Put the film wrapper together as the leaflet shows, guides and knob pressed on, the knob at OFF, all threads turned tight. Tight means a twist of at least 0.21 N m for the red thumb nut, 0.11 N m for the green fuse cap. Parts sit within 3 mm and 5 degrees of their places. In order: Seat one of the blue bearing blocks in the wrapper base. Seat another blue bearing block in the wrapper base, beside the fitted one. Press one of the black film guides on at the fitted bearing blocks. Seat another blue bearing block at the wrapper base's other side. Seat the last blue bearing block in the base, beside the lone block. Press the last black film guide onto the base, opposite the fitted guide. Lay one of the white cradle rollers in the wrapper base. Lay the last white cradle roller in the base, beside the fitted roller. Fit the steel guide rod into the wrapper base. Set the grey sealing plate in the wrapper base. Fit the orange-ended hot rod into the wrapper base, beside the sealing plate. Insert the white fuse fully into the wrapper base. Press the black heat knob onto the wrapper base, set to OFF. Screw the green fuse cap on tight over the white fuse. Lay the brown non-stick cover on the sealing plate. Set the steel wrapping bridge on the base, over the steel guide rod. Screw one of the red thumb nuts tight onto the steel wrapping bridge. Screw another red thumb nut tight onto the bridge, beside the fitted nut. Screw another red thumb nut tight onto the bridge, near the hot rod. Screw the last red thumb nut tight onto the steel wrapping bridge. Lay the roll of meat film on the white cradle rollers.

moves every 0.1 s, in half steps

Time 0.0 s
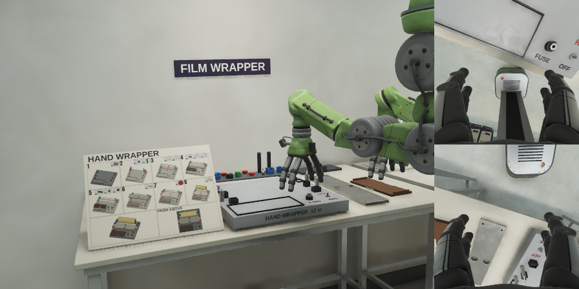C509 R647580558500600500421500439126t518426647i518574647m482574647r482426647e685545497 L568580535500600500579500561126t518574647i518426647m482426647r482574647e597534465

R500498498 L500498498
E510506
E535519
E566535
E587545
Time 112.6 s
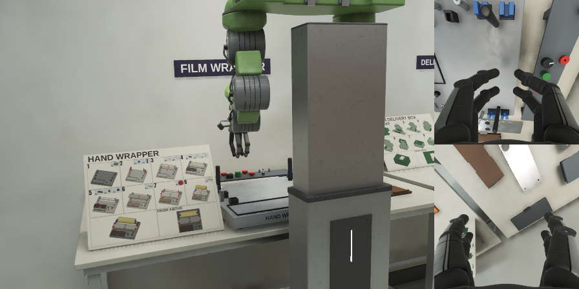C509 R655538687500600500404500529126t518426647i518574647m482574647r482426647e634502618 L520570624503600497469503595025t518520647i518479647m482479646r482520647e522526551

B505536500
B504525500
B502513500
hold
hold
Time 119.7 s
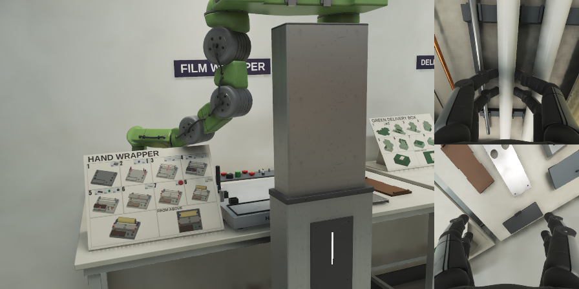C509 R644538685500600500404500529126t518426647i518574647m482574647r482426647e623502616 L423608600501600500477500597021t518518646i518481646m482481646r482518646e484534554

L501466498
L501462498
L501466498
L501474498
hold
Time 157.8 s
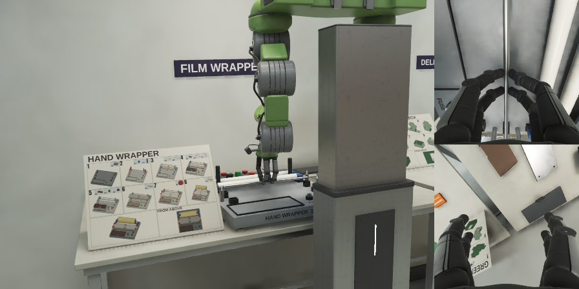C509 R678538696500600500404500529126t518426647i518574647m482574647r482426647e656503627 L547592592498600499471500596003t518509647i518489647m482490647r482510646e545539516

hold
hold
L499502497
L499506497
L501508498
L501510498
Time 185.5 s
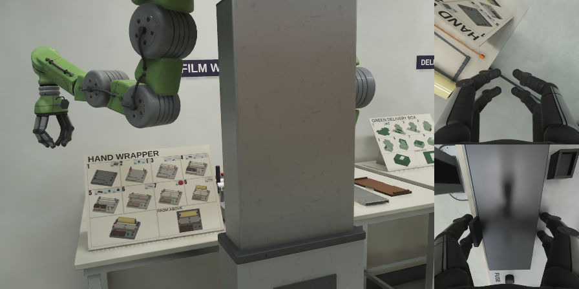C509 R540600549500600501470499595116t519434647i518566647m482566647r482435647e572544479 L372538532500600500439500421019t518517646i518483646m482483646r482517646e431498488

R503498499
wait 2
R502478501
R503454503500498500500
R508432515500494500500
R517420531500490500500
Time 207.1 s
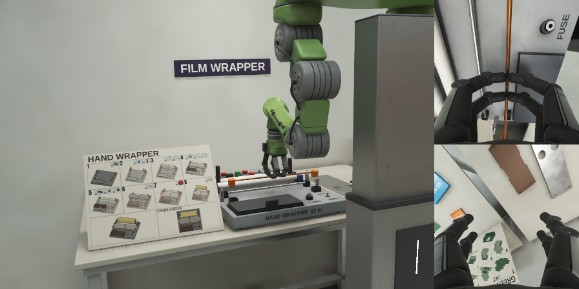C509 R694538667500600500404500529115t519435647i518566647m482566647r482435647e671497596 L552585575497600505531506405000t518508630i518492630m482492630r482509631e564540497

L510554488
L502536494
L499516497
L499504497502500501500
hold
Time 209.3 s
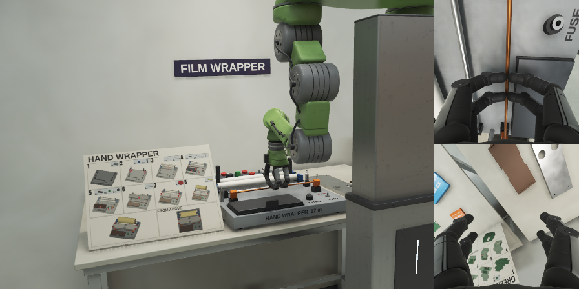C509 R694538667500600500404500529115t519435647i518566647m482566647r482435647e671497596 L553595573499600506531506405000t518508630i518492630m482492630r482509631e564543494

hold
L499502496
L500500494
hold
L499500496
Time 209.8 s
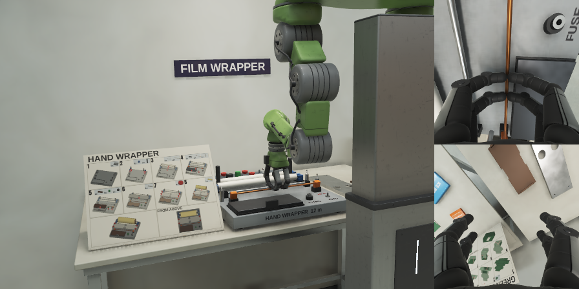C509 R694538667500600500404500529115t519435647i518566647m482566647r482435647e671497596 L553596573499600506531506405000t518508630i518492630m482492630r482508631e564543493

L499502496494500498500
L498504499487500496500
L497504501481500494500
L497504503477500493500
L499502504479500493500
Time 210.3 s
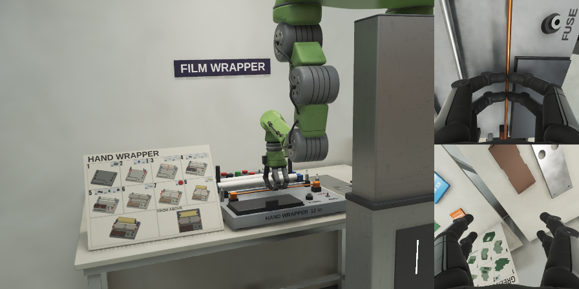C509 R694538667500600500404500529115t519435647i518566647m482566647r482435647e671497596 L553597573502600496531495405000t518508631i518492630m482492630r482509631e563543502

L499502502483500495500
L498500499
hold
hold
hold
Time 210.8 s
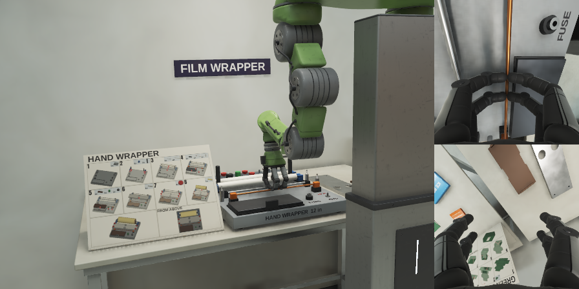C509 R694538667500600500404500529115t519435647i518566647m482566647r482435647e671497596 L553597573506599486531484406000t518508631i518492630m482492630r482509631e563543507

hold
Lt500494496i500514490m500514491r500485489
Lt500498499i500506497m500506497r500494496
Lt500501500i500499500m500499500r500501500
hold
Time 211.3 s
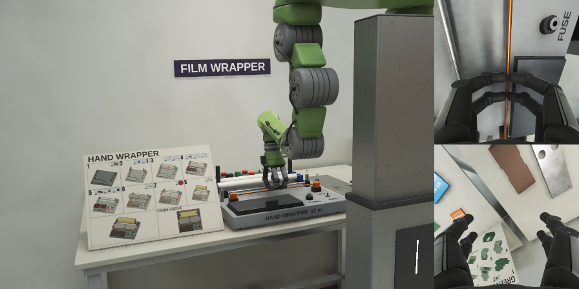C509 R694538667500600500404500529115t519435647i518566647m482566647r482435647e671497596 L553597573506599486531485406000t518508631i518492630m482492630r482509631e563543507

Lt500502500i500498500m500498500r500502500
Lt500503500i500497500m500497500r500503500
Lt500506500i500494500m500494500r500506500
Lr500505500
Lt500503500i500496500
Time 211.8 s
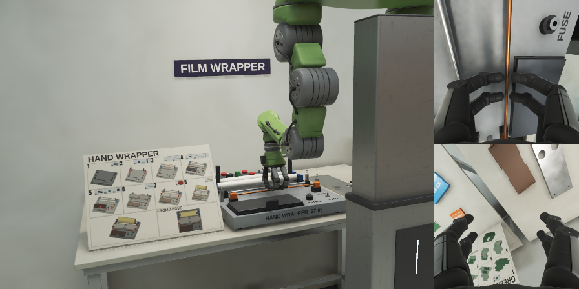C509 R694538667500600500404500529115t519435647i518566647m482566647r482435647e671497596 L553597573505599486531485406011t518514631i518487630m482487630r482514630e563543507

hold
Li500499500
hold
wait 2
L499484497
L496464501
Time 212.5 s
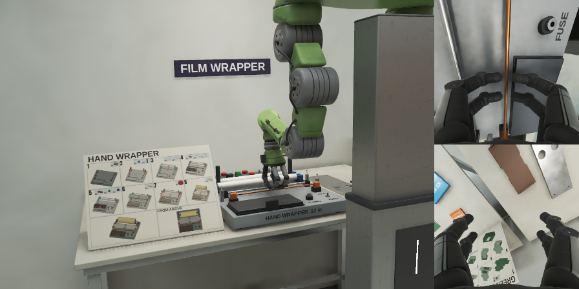C509 R694538667500600500404500529115t519435647i518566647m482566647r482435647e671497596 L553595573505599486531485406014t518515631i518485631m482485630r482515631e563542507

L479450512501506498500
L459446525503514499500
L440446537504520499500
L427450546505524497500
L420452548505526497500
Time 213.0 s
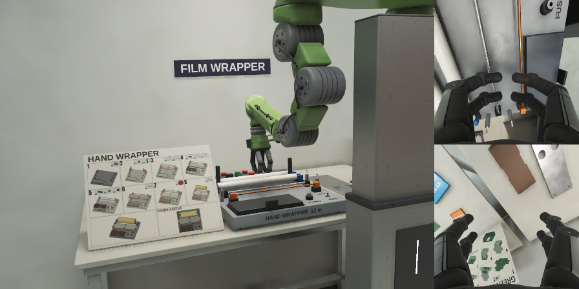C509 R694538667500600500404500529115t519435647i518566647m482566647r482435647e671497596 L539581583506599488515487402014t518515631i518485631m482485630r482515631e561535517

L418452545504526499500
L415450542506526502500
L416450538506526500500
L414450533506528500500
L412448531506528500500
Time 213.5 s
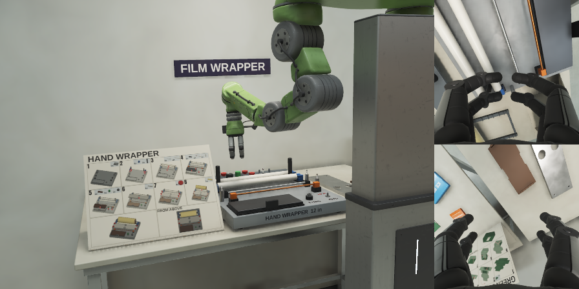C509 R694538667500600500404500529115t519435647i518566647m482566647r482435647e671497596 L516568594504600491490492401014t518515631i518485631m482485630r482515631e552525533

L412448526506526502500
L409450521506526502500
L408450513506528502500
L408448506506528502500
L408450498506526502500
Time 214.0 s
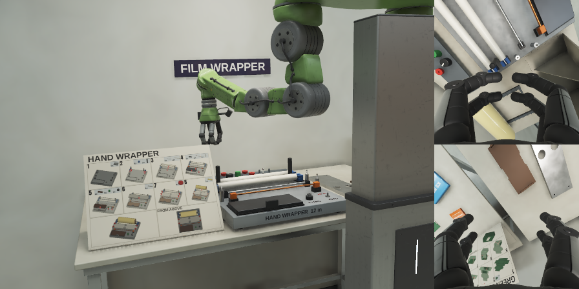C509 R694538667500600500404500529115t519435647i518566647m482566647r482435647e671497596 L492555599503600495466496406014t518515631i518485631m482485630r482515631e539514543

L409450490506526502500
L407452483504526501500
L408452479504526501500
L410452480505526504500
L416456481505524504500
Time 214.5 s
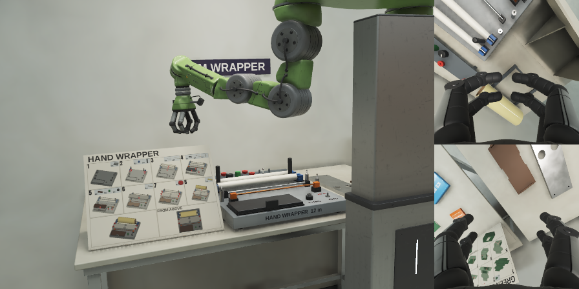C509 R694538667500600500404500529115t519435647i518566647m482566647r482435647e671497596 L470544595501600498447499415014t518515631i518485631m482485630r482515631e525502547

L433464485503518503500
Re499502502 L457476489501512503500e473464504
L480486491501506503500
L495494496
hold
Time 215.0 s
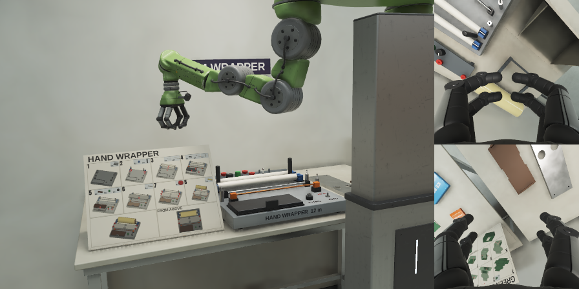C509 R694538667500600500404500529115t519435647i518566647m482566647r482435647e671497596 L459539593500600500438500421014t518515631i518485631m482485630r482515631e519495548

hold
hold
hold
hold
L503498497
hold
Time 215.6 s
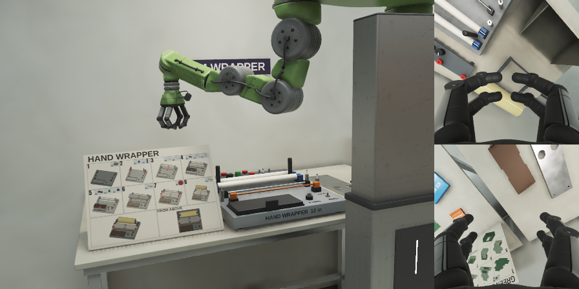C509 R694538667500600500404500529115t519435647i518566647m482566647r482435647e671497596 L459538593500600500439500421014t518515631i518485631m482485630r482515631e519495548

hold
hold
B500502500
B501507500
L499500497 B502514500
B504522500
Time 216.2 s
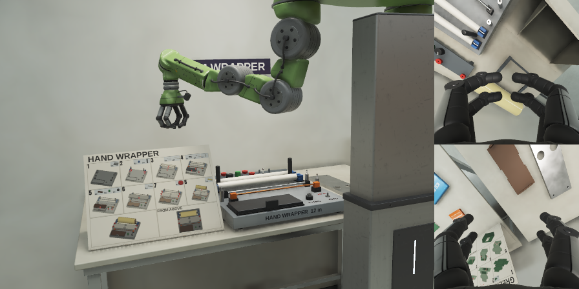C509 R692539667499600500404499529115t519435647i518566647m482566647r482435647e669497596 L458538593499600500439499421014t518515631i518485631m482485630r482515631e516495547

B505530500
B507537501
B508543501
B509548501
B509552500
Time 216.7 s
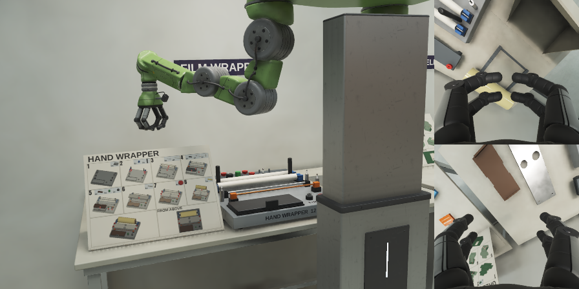C509 R673538665500600500404500528115t519435647i518566647m482566647r482435647e648497593 L439538590500600500439500421014t518515631i518485631m482485630r482515631e495496545

B510557500
B511561500
B512563501
B512564501
B512565501
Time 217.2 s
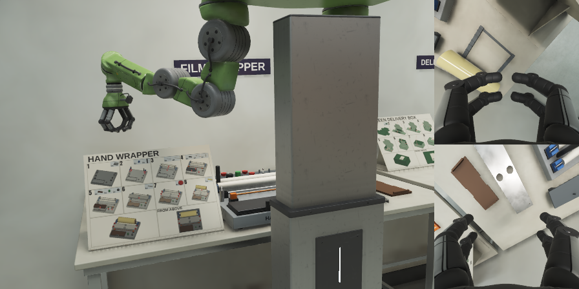C509 R638538660500600500404500528115t519435647i518566647m482566647r482435647e615497589 L403538585500600500439500421014t518515631i518485631m482485630r482515631e463496540

B512565500
B512565500
B511562500
B510559501
B510555501
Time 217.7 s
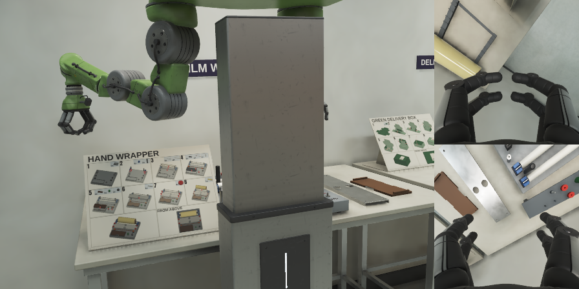C509 R603538656500600500404500528115t519435647i518566647m482566647r482435647e581497585 L369539581500600500439500421014t518515631i518485631m482485630r482515631e429495535

B509551501
B508545500
B507539500
B506533500
B505526500
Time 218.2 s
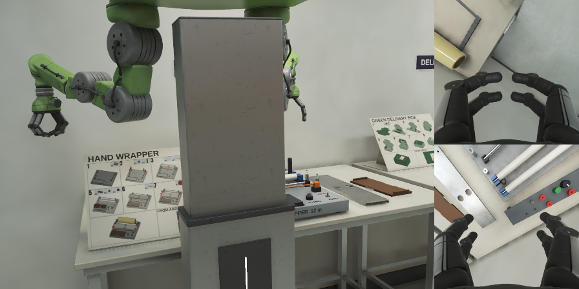C509 R579538653500600500404500528115t519435647i518566647m482566647r482435647e558497582 L345539577500600500439500421014t518515631i518485631m482485630r482515631e406495532

B504519500
B502511500
hold
hold
hold
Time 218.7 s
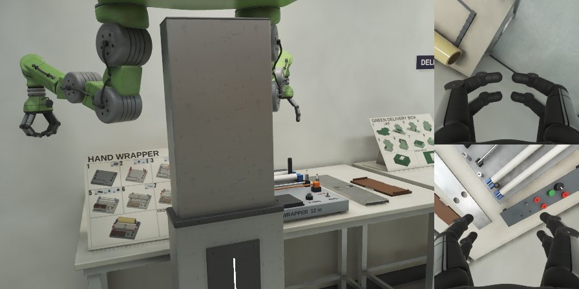C509 R574538652500600500404500528115t519435647i518566647m482566647r482435647e552497581 L340539576500600500439500421014t518515631i518485631m482485630r482515631e400495531

hold
hold
hold
hold
R499500497r500499500
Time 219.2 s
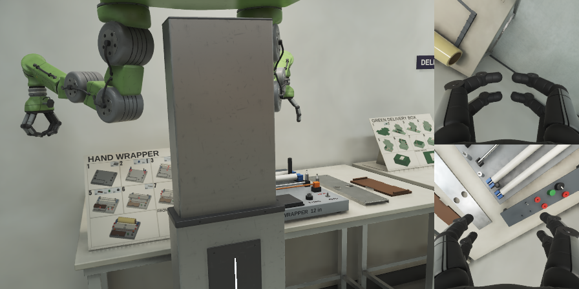C509 R574538652500600500404500528115t519435647i518566647m482566647r482435647e552497581 L340538577500600500439500421014t518515631i518485631m482485630r482515631e400496531

R496510501500506500500t500505500i500495500m500495500r500505500
R490522505500514500500t500511500i500489500m500489500r500511500
R482544511500522500500t500511500i500489500m500489500
R474566517500530500500t500508500i500489500m500489500r500511500
R467576519500534500500t500505500i500489500m500489500r500511500
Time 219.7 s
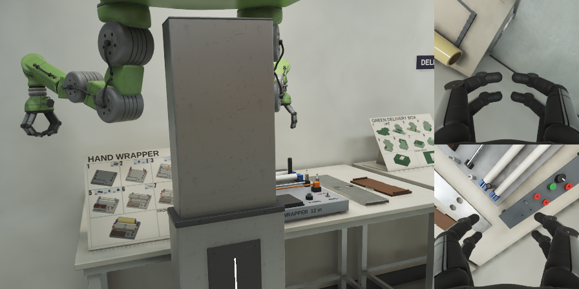C509 R570547655500600500409500542093t519446647i518555647m482554647r482445647e551504583 L340538576500600500439500421014t518515631i518485631m482485630r482515631e400496531

R467578519502534501500t500504500i500489500m500489500r500511500
R467578519502534501500t500505500i500489500m500489500r500511500
R469576517502534501500t500507500i500489500m500489500r500511500
R469574517502534501500t500508500i500488500m500488500r500512500
R469576517502534501500t500508500i500488500m500488500r500512500
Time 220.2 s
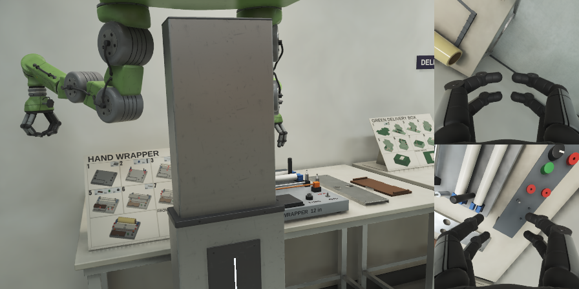C509 R561569660500600499427500569068t519455647i518539647m482538647r482462647e547517585 L340538576500600500439500421014t518515631i518485631m482485630r482515631e400496531

R468576519503534499500t500508500i500488500m500488500r500512500
R471572518503532499500t500510500i500488500m500488500r500512500
R479558512502522501500t500512500i500487500m500487500r500513500
R489540507502512501500t500512500i500488500m500488500r500512500
R497520501t500513500i500494500m500494500r500506500
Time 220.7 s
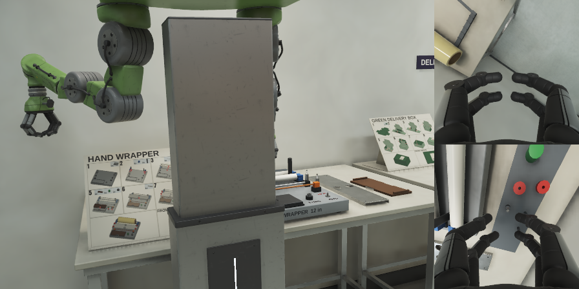C509 R555586664500600499445501584035t519470647i518521647m482521647r482479647e545523588 L340539577500600500439500421014t518515631i518485631m482485630r482515631e400496531

Rt500513499i500495499m500495499r500505499
Rt500505499i500492498m500492498r500508498
Rt500514494i500475489m500476489r500524489
R501498498t500504500i500499500m500500501r500500501
Rt500509497i500491496m500491496r500510496
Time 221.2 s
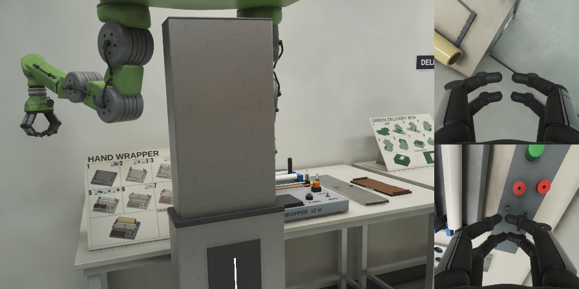C509 R555587664500600500446500584000t519487644i518503641m482506643r482494643e544523588 L340538576500600500439500421014t518515631i518485631m482485630r482515631e400496531

Rt500497503i500513505m500510504r500490504
Rr500493502
hold
Rm500504501
hold
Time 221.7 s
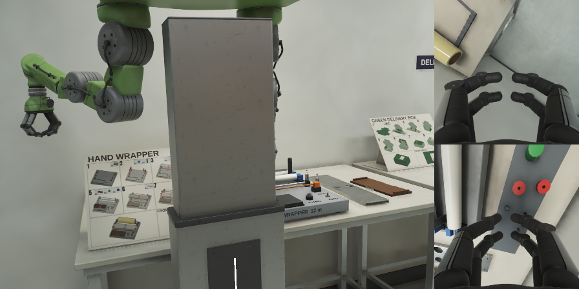C509 R555586664500600500445500584015t519484646i518516646m482516647r482485646e544523588 L340538576500600500439500421014t518515631i518485631m482485630r482515631e400495531

hold
R499498497
R497498497
hold
hold
hold
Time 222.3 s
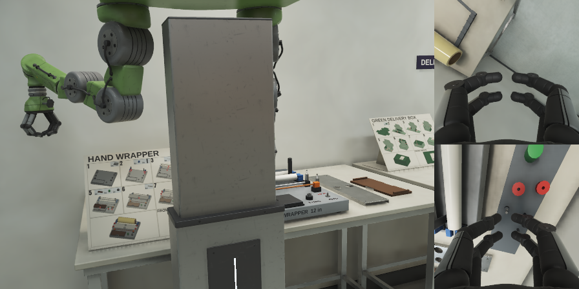C509 R554586664500600500445500584016t519484646i518516646m482516647r482485646e544524588 L340538576500600500439500421014t518515631i518485631m482485630r482515631e400495531

R503512499
R504524501500502500500
R502530501
R502528501
R501528498
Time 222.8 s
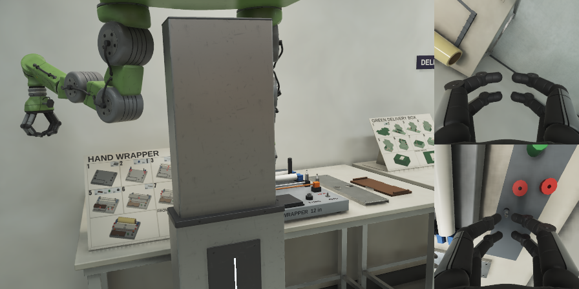C509 R555593665500600499446501584016t519484646i518516646m482516647r482485646e544524588 L340538577500600500439500421014t518515631i518485631m482485630r482515631e400496531

R501520498
R501512496
hold
hold
hold
Rt500505500i500496500m500495500r500505500
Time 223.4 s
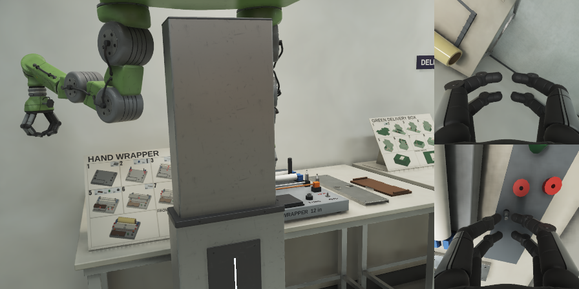C509 R555596665500600500446500584016t519484646i518516646m482516647r482485646e544525589 L340538576500600500439500421014t518515631i518485631m482485630r482515631e400496531

hold
Rt500505500i500496500m500495500r500505500
Rt500505500i500495500m500495500r500505500
Rt500505500m500495500r500505500
Rt500505500i500495500m500495500r500505500
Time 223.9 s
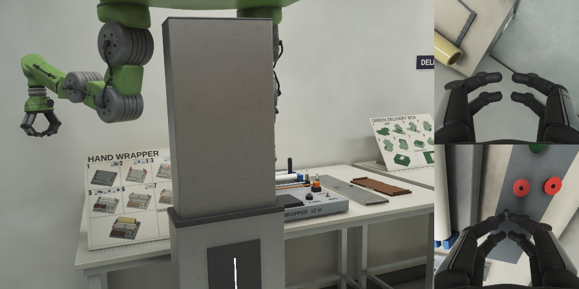C509 R555596665500600500446500584004t519491647i518511647m482509647r482491647e544525589 L340538576500600500439500421014t518515631i518485631m482485630r482515631e400495531

Rt500501499i500498499m500499499r500501499
Rt500504498i500493497m500495498r500505498
Rt500507496i500488494m500491495r500509495
Ri500489496
R501496498t500508497i500490496m500491496
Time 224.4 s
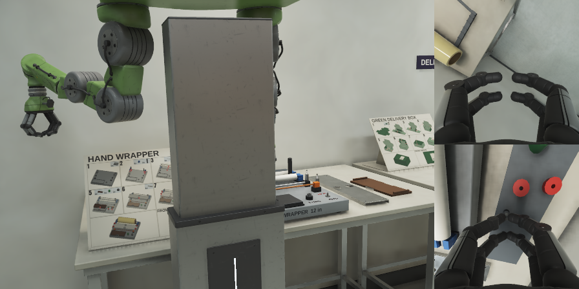C509 R555596665500600500446500584002t519492646i518510646m482506646r482494645e544525589 L340538577500600500439500421014t518515631i518485631m482485630r482515631e400496531

R501488498
R501478498t500507497
R501468498
R501464498
R501468498
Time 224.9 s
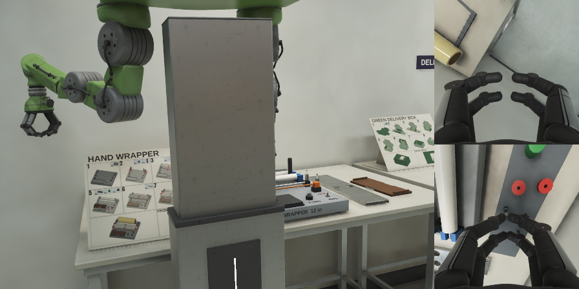C509 R555590665500600500446500584002t519492647i518510646m482506646r482494645e544524588 L340538576500600500439500421014t518515631i518485631m482485630r482515631e400495531

R501478496
hold
hold
hold
R501478498
R501456496
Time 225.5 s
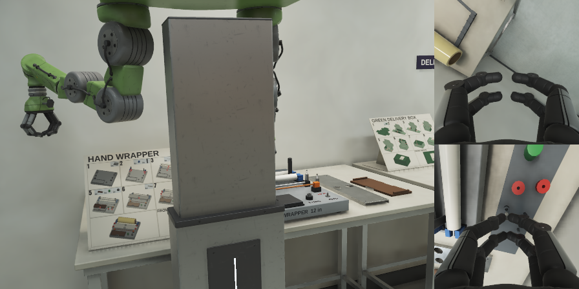C509 R555586665500600500446500584002t519492647i518510646m482506646r482494645e544523588 L340538577500600500439500421014t518515631i518485631m482485630r482515631e400496531

R506438483501500503500
R512434462501500503500
R522454433503500503500
R528480406505500504500
R533498393504500506500
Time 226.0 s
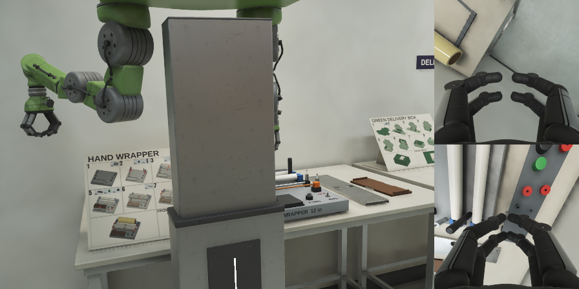C509 R558574655498600503446497584002t519492647i518510646m482506646r482494645e545526576 L340539577500600500439500421014t518515631i518485631m482485630r482515631e400495531

R535500392504500506500
R535500394504500506500
R533502393505500504500
R533502393505500504500
R533502391504500506500
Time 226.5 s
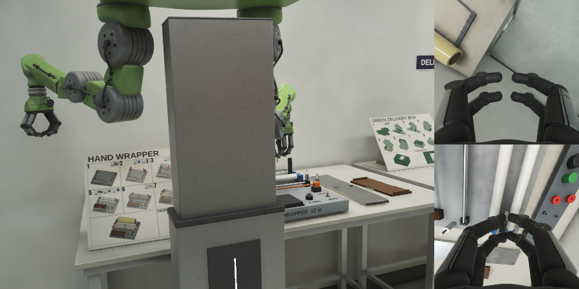C509 R567573625494599510447488584002t519492647i518510646m482506646r482494645e544534550 L340538576500600500439500421014t518515631i518485631m482485630r482515631e400495532

R535502392504500506500
R535502392504500506500
R535502394506500506500
R535502394504500506500
R535502394504500506500
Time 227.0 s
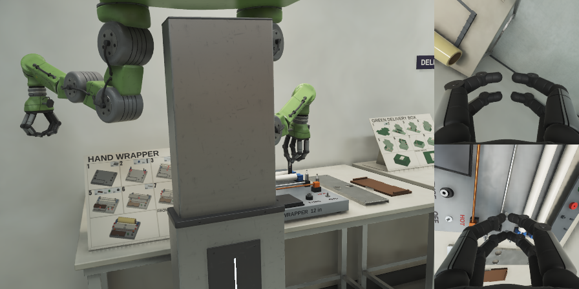C509 R576573597488598517447480583002t519492647i518510646m482506646r482494645e536535530 L340538576500600500439500421014t518515631i518485631m482485630r482515631e400495532

R533502393504500506500
R533502391505500504500
R533504393505500504500
R531520405505500504500
R526538420503500503500e479488508 Le500502500
